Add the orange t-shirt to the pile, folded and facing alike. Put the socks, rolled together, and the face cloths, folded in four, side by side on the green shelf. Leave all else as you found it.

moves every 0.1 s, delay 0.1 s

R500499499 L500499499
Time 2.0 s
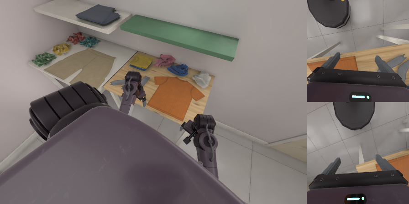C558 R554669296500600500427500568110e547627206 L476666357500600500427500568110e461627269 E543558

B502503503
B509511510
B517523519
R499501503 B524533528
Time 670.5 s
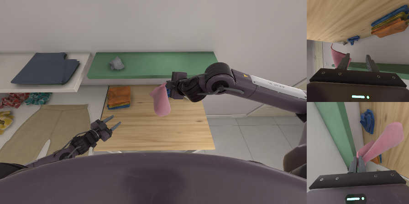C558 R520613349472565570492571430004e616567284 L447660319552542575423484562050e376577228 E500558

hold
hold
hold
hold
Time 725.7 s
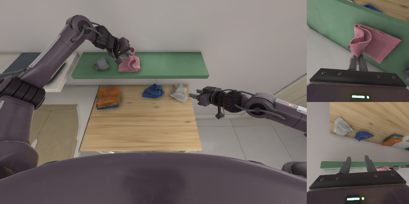C558 R558629345462564566413500450042e632557246 L469607399536575555412547494006e403570299 E500558

L490508498501500497500
L489509498
L490508498500500498500
L491507499500500498500e496500497
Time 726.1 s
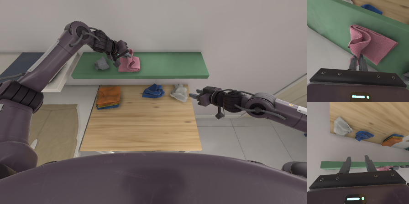C558 R558629345462564566413500450042e632557246 L466611398538574556413549495006e401572296 E500558

L492506499500500498500
L493505498500500498500
L493504498
L494503498500500498500
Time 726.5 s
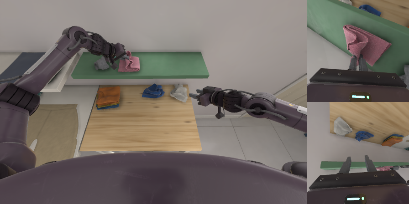C558 R558629345462564566413500450042e632557246 L462614398540573556414551495006e399573294 E500558

L495502498
L497501498
hold
hold
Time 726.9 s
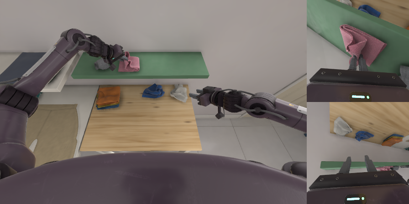C558 R558629345462564566413500450042e632557246 L460615398541572556415553495006e398573293 E500558

L498500499501500498500
L497500499501500497500
L495501498500500496500
L495500498500500496500
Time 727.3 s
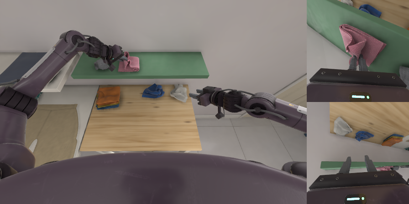C558 R558629345462564566413500450042e632557246 L460616398543571556417555495006e397574292 E500558

L494500498501500496500
L495500498501500496500
L495501499500500496500
L497500499500500496515
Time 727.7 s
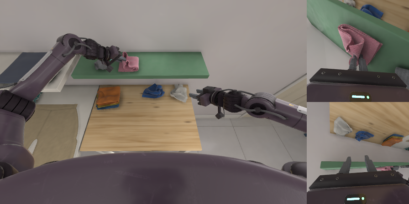C558 R558629345462564566413500450042e632557246 L457616398547568556420560495006e396575290 E500558

L498500499
hold
hold
L500499498
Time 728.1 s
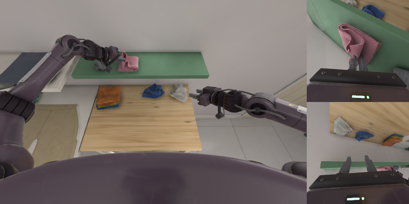C558 R558629345462564566413500450042e632557246 L457617398549567556421562495015e395576289 E500558

hold
hold
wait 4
L497498498
L494498498
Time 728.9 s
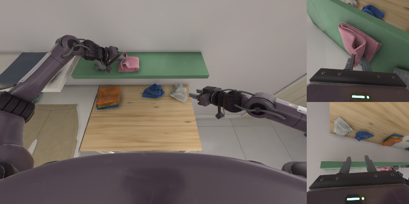C558 R558629345462564566413500450042e632557246 L457616398549567556422562495021e395576289 E500558

L491497497
L488496497
L486495497
L486493496
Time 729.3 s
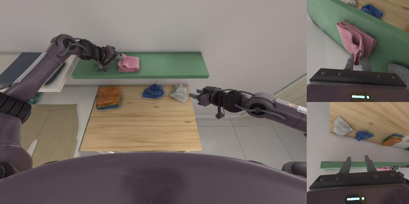C558 R558629345462564566413500450042e632557246 L452615398549567556422562495021e394575288 E500558

L487491495
L487488494
L488486492
L490484490
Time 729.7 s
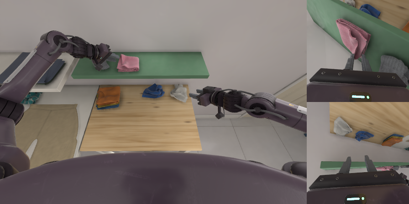C558 R558629345462564566413500450042e632557246 L447611396549567556422562495021e391574286 E500558

L493484488
L495486487
L497492491
hold
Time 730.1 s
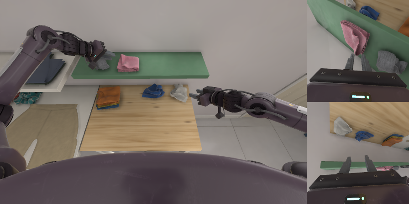C558 R558629345462564566413500450042e632557246 L444605391549566557422562495021e387571282 E500558

hold
hold
hold
L504499499500500502485
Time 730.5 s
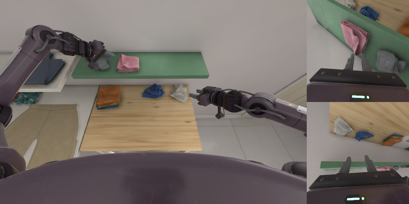C558 R558629345462565566413500450042e632557246 L444605391549567556422562495021e387571282 E500558

L507499499500500504500
L509499500500500504500
L510499501500500505500
L512501501500500506500
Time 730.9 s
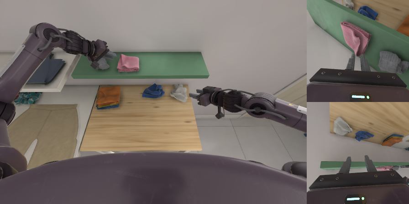C558 R558629345462564566413500450042e632557246 L447605392545569556418558495009e388571284 E500558

L514501501500500507500
L515502501499500507500
L515502501499500507500
L516503500500500507500e513494515
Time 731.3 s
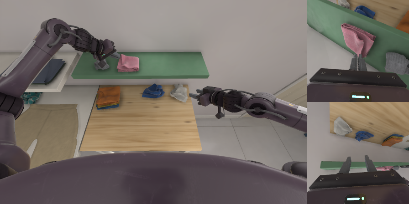C558 R558629345462564566413500450042e632557246 L453606393538574555413549495003e392570289 E500558

L516504500500500508500
L516504499500500508500
L516505499499500508500
L517506499499500507500
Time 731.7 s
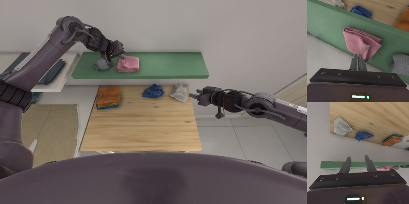C558 R558629345462564566413500450042e632557246 L460608393529578555408538495003e397568294 E500558

L518507499500500506500
L517509498500500506500
L515510498500500505500
L509511498500500503500
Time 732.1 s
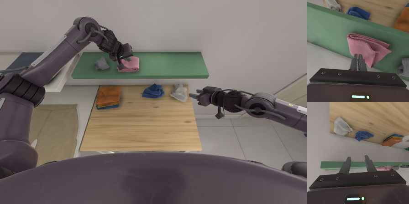C558 R558629345462564566413500450042e632557246 L468612393521581555404529494003e404568300 E500558

L503512498500500502500
L500511498
L499509498
L496505498500500500500
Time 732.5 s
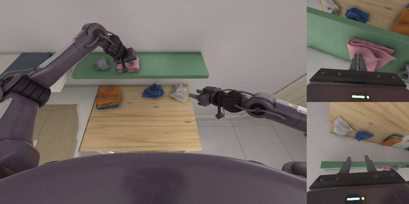C558 R558629345462564566413500450042e632557246 L470618393519582555404526494003e407570301 E500558

L495501499
L495500498
L494500498
L493499498
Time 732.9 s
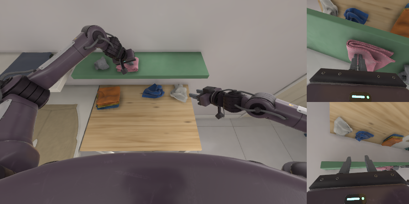C558 R558629345462564566413500450042e632557246 L468619393519582555404526494003e406571300 E500558

L493499498
L494499498
L494500499
L494500499
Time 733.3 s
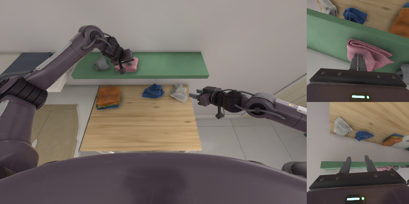C558 R558629345462564566413500450042e632557246 L466618393519582555404526494003e404571299 E500558

L494499498
L495495498
L497491498
L498487497
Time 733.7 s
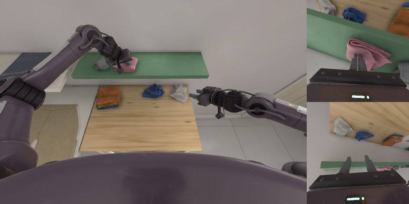C558 R558629345462564566413500450042e632557246 L464617393519582555404526494003e403570298 E500558

L497485495
L495482492
L492481489
L489483487e492492496
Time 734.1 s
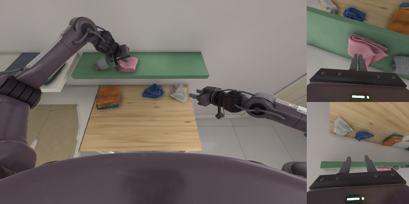C558 R558629345462564566413500450042e632557246 L463611391519582555404526494003e402568298 E500558

L487487486e490492494
L491492490
hold
hold
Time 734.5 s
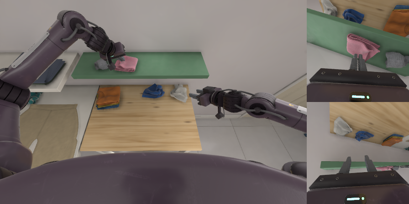C558 R558629345462564567413500450042e632557246 L459606387519582555404526494003e398566295 E500558

hold
hold
R496499499500501500494 L495496489500500500517
R492499500 L491492478
